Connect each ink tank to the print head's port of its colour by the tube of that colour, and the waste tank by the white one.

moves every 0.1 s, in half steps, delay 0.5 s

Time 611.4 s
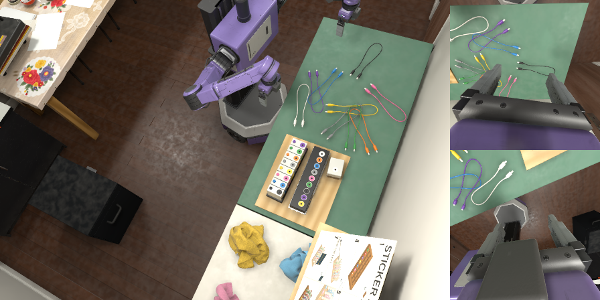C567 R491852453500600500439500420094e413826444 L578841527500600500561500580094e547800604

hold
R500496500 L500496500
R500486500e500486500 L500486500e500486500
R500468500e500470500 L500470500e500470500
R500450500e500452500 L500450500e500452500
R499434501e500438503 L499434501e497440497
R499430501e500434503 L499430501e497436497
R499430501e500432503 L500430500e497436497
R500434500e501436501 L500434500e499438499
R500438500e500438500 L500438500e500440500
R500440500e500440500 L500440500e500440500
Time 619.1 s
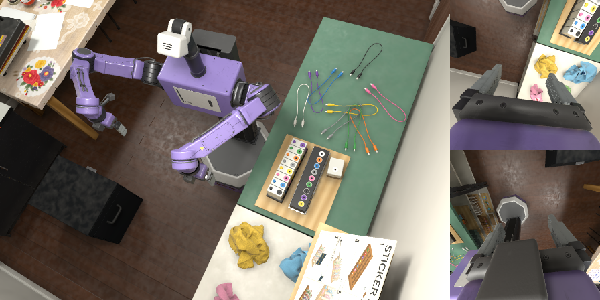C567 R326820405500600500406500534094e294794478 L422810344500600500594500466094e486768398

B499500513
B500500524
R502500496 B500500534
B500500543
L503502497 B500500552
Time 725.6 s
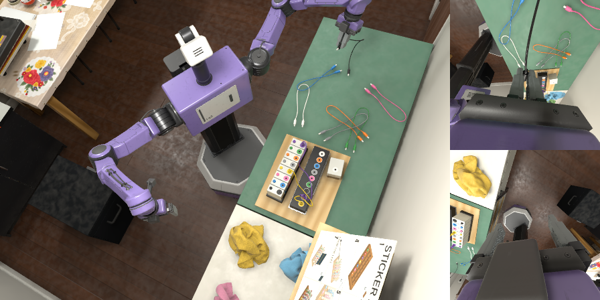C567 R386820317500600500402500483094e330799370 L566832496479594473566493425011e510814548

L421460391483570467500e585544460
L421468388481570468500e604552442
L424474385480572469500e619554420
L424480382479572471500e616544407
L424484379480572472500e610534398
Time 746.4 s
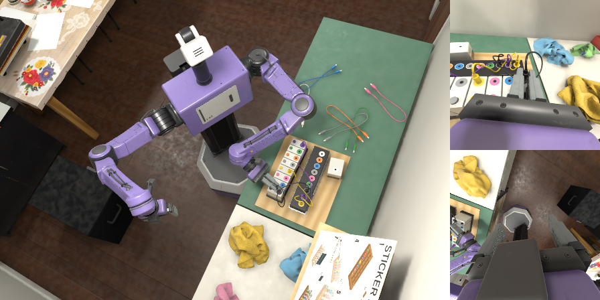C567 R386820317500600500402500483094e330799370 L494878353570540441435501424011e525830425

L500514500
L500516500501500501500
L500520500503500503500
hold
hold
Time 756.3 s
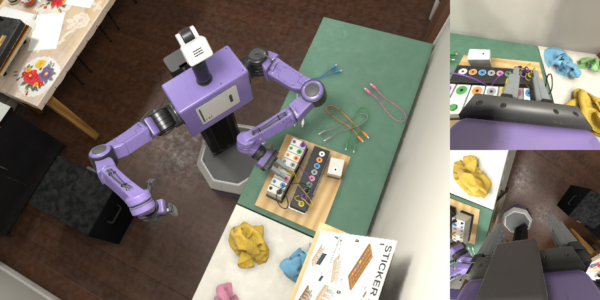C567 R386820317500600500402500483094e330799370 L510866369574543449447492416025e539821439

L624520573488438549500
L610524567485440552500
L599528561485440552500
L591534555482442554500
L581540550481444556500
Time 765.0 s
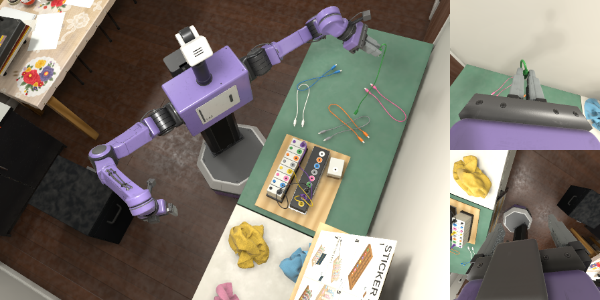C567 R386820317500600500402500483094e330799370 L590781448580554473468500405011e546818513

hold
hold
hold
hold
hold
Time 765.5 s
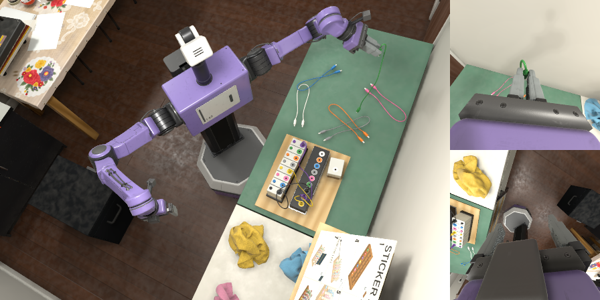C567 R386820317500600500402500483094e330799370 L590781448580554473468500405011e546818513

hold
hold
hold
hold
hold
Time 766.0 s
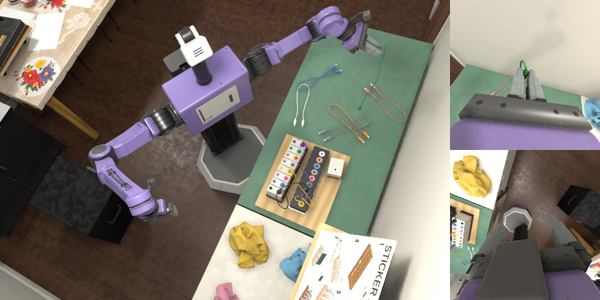C567 R386820317500600500402500483094e330799370 L590781448580554473468500405011e546818513

hold
hold
hold
hold
hold
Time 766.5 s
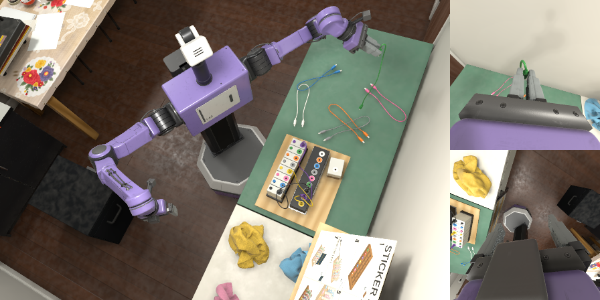C567 R386820317500600500402500483094e330799370 L590781448580554473468500405011e546818513

hold
hold
hold
hold
hold
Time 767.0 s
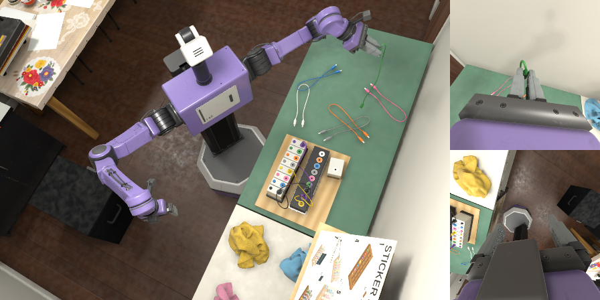C567 R386820317500600500402500483094e330799370 L590781448580554473468500405011e546818513

hold
hold
hold
hold
hold
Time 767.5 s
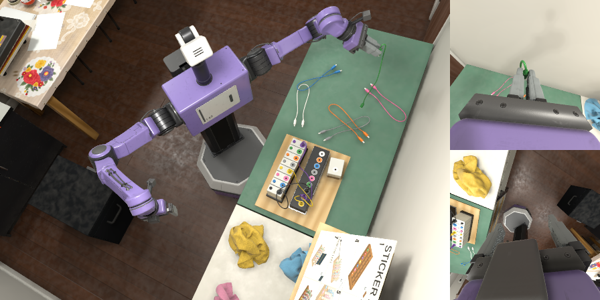C567 R386820317500600500402500483094e330799370 L590781448580554473468500405011e546818513

hold
hold
hold
hold
L478506520
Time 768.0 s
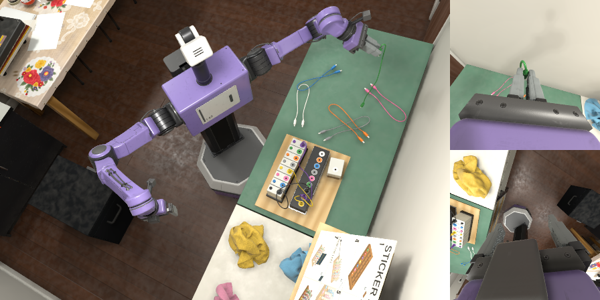C567 R386820317500600500402500483094e330799370 L590781448580554473468500405011e546818513

L454512542
L429524568499504501500
L420536584494508503500
L436562584488512505500
L466590572483516508500
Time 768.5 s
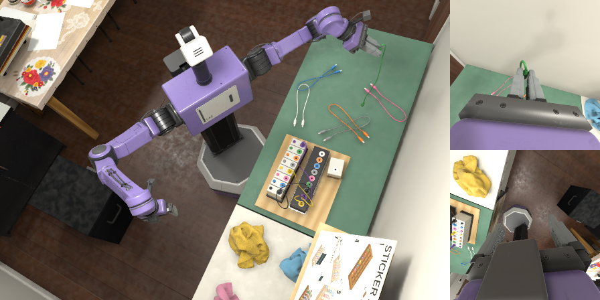C567 R386820317500600500402500483094e330799370 L590781448580554473468500405011e546819513

L507620548481518509500
L536640521480518508500
L547648486481518506500
L540648449481514506500
L517640395486510505500
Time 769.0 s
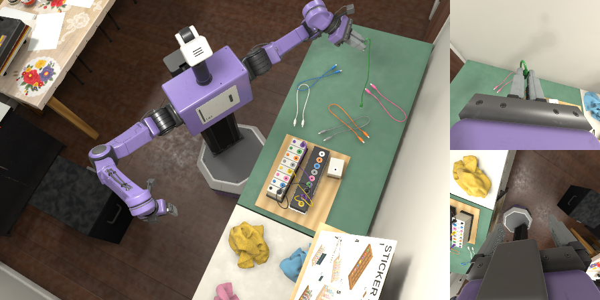C567 R386820317500600500402500483094e330799370 L578788462578553467464495407011e541830524

L491626343487506504500
L456604299491502502500
L429584272493498501500
L403568265496496501500
L376558288497494500500
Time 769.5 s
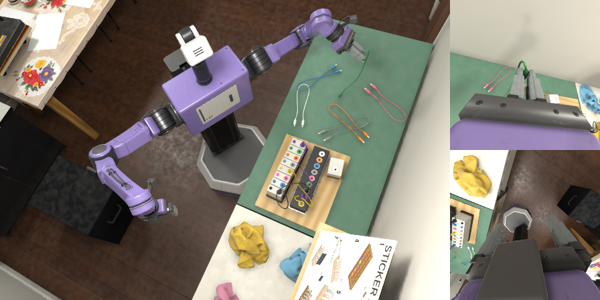C567 R387820317500600500402500483094e330799370 L585815460572552454456483412011e529856529

L350554320500492500500
L332550347501490499500e555236341
L320550364504488499500e518240293
L305556380506484500500e478272246
L289566392508480500500e438320212
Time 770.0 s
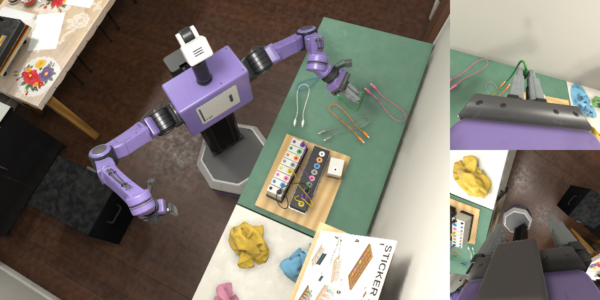C567 R387820317500600500402500483094e330799370 L571832417572551453457478412011e541841521

L289574422510474502500
L301582455513468502500
L325586479515462502500
L350586491518458502500
L380590496521454502500
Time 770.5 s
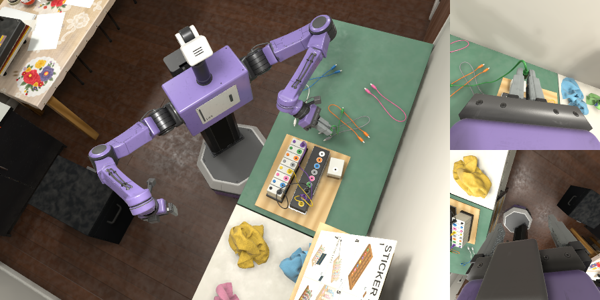C567 R386820317500600500402500483094e330799370 L542840395576552461465481408011e546795485

L404594499521454502500
L440602520518462502500
L477604546514472501500
L505592558508484500500
L518572555
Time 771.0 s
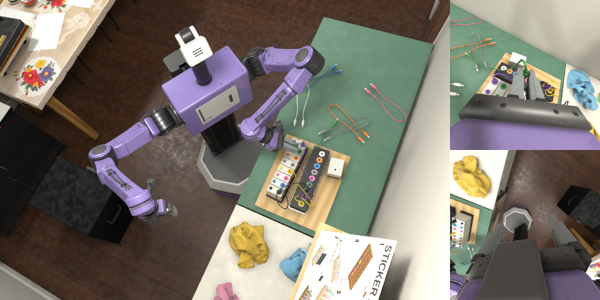C567 R386820317500600500402500483094e330799370 L509857389583555488491492401011e525787442

L517550539501496501500
L512532525
hold
L503508506
hold
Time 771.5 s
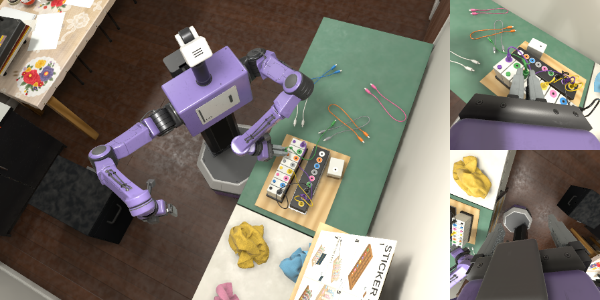C567 R386820317500600500402500483094e330799370 L506874396583556505507500400011e520797429

hold
hold
hold
hold
L525500501501500501500
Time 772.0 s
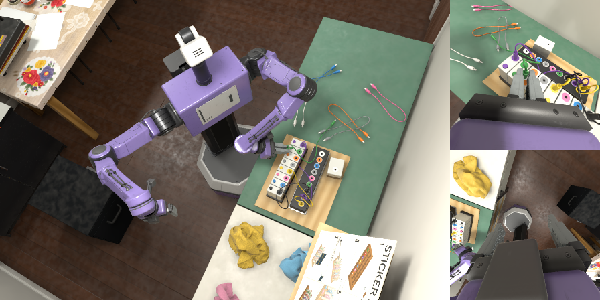C567 R386820317500600500402500483094e330799370 L507877398583556506507500400011e522800430

L549500503500500503500
L569500504501500504500
L571504506
L556510505500500503500
L537518504
L518520502
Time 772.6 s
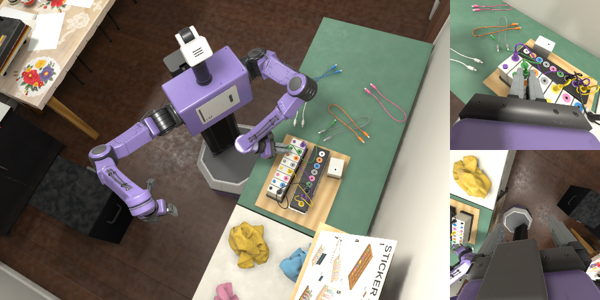C567 R386820317500600500402500483094e330799370 L510877398582557506507500400011e524800431

L508522500
L503518500
L500516500
L500514500
L500514500
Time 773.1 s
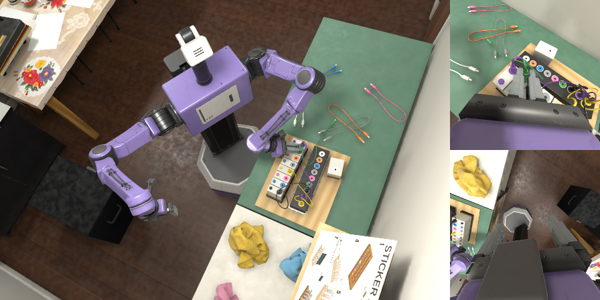C567 R386820317500600500402500483094e330799370 L519879399581558506508500400011e531801437

L500516500500500503500
L500516500
hold
hold
hold
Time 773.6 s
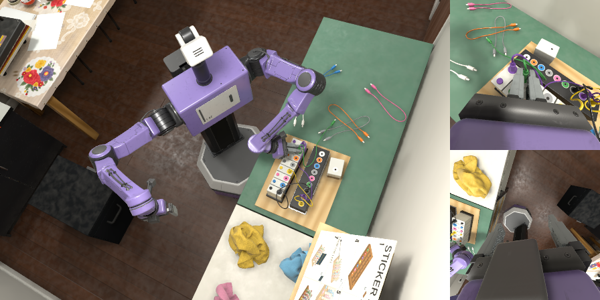C567 R386820317500600500402500483094e330799370 L519882399581558506508500400011e531803436

hold
L501520501500500506500
L501532501501500507500
L501536501500500508500
L501538501
hold
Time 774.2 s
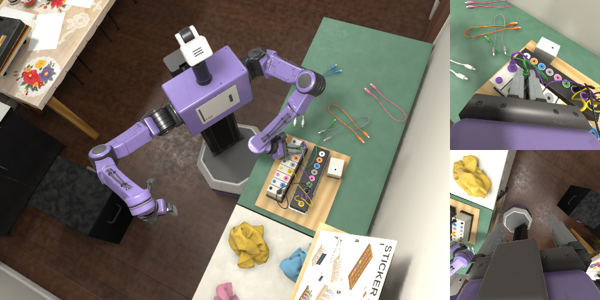C567 R386820317500600500402500483094e330799370 L519883399581558506508500400011e531804436

hold
L503502497500500500500
hold
hold
hold
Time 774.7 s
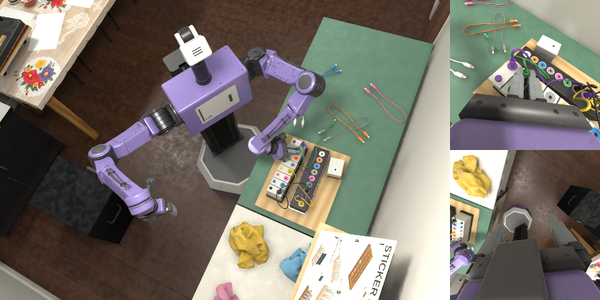C567 R386820318500600500402500483094e330799369 L519885399581558506508499400011e531806435

hold
L503502497499500501510
hold
hold
hold
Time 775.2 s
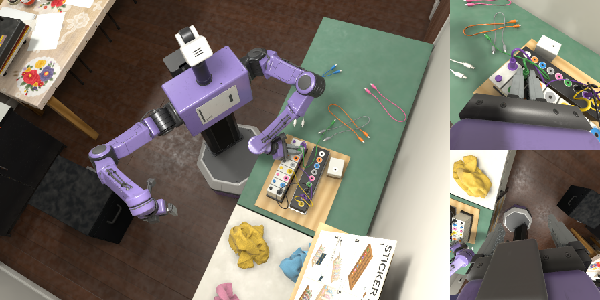C567 R386820317500600500402500483094e331799370 L519885399581558506508500400011e531806435

L499500501
L486488499
L472474499
L458460495
L451454497
L458460498
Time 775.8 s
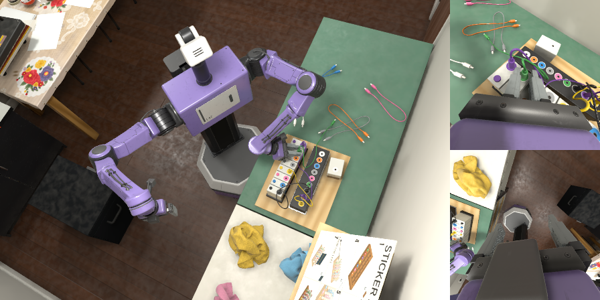C567 R386820317500600500402500483094e330799370 L519885398581558506508499400021e531806435

L469470499
L483484499
hold
L497498500
hold
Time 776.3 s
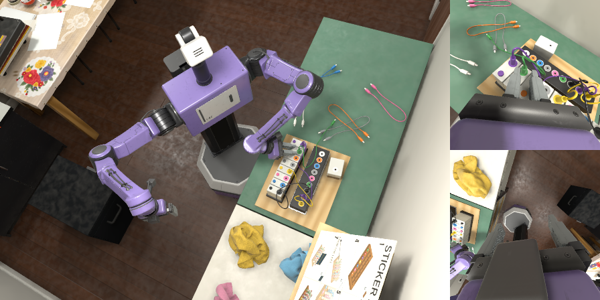C567 R386820317500600500402500483094e331799370 L513879398581559505507499400021e528802433

hold
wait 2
L506478503501508510503
L510458507499516523500
L514444509500528538500
L515446513501538551500
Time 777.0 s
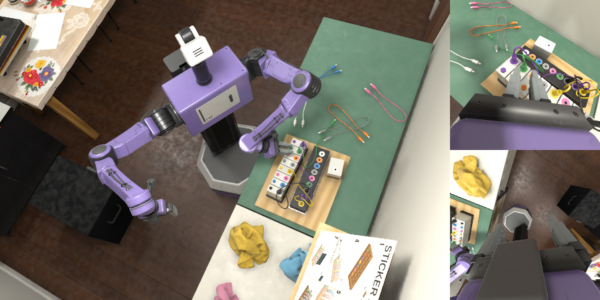C567 R386820317500600500402500483094e331799370 L510877398581559506508499400021e526800433

L521454516505544558500
L525462521507546561500
L530472527512548560500
L533478532513548559500
L535486538517550557500
L538490541522550556500
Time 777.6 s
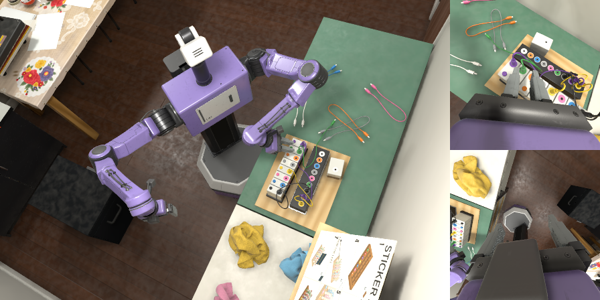C567 R386820317500600500402500483094e330799370 L512870399568573496494500400024e539799451

L541496544525552553500
L542498546529552552500
L545502549532554549500
L546504553534554545500
L550506554536556543500
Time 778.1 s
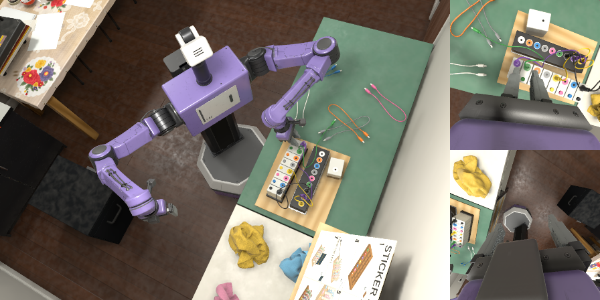C567 R386820317500600500402500483094e331799370 L518865404533594487464500407024e551810480

L553510557538558538500
L557512559540560534500
L560516559540562529500
L564522561540566523500
L567528561539568519500
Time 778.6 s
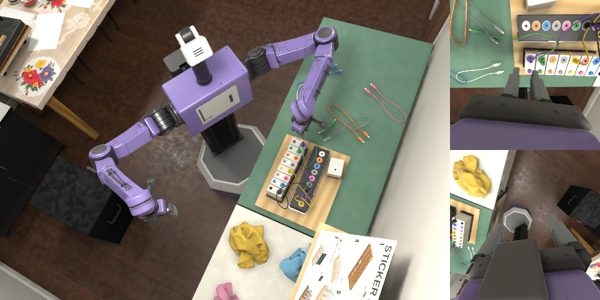C567 R386820317500600500402500483094e330799370 L526865413499600501435500424024e552815493

L568536559538570514500
L570544558535572509500
L570554555532574506500
L569560551528574501500
L566568545524576500500
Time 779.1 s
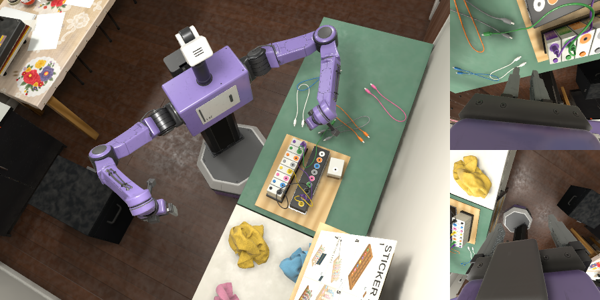C567 R386820317500600500402500483094e330799370 L537868424485594529411500455024e552813491

L562576541519578497500
L557582535516580496500
L553588530512578495500
L547592525509574495500e507528507
L542592522506566497500
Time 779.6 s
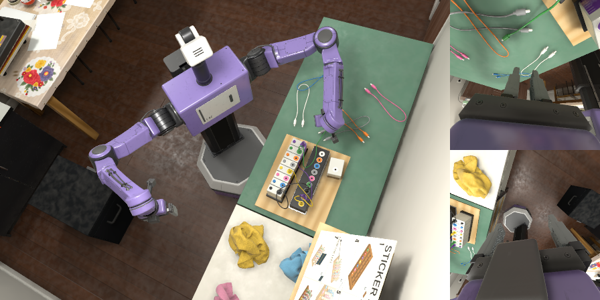C567 R386820317500600500402500483094e330799370 L549877434499585553400500499024e551810487

L532578517503550497500
L523560514
L515540508
L510526505500506500500
hold
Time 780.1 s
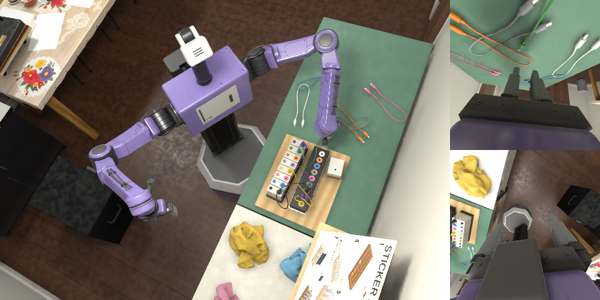C567 R386820317500600500402500483094e330799370 L560894441531579553413500550024e552813486

hold
hold
hold
hold
hold
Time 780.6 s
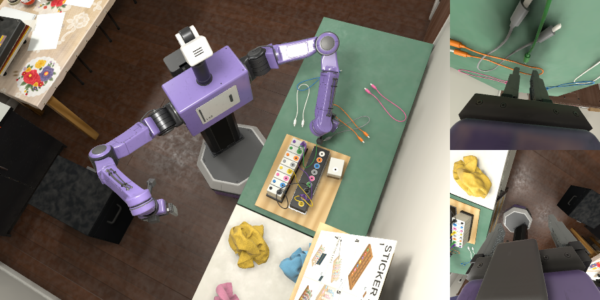C567 R386820317500600500402500483094e330799369 L564903443538578549421500561024e552816487

hold
L499518501494500503500
L499536501490500507500
L499550501487500509500
L499550501487500509500
L500540500
L500530500
hold
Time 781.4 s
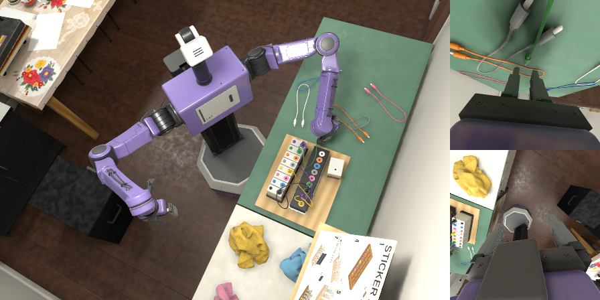C567 R386820317500600500402500483094e330799369 L564905443537580548421500561024e553817488

hold
hold
hold
L500504500500500500475
hold
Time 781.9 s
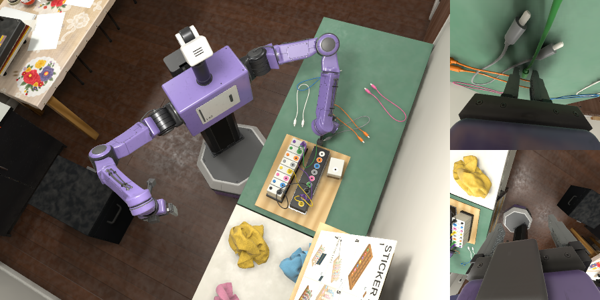C567 R386820317500600500402500483094e330799369 L564912443534584543421500561024e553820489

hold
hold
hold
hold
L501472499
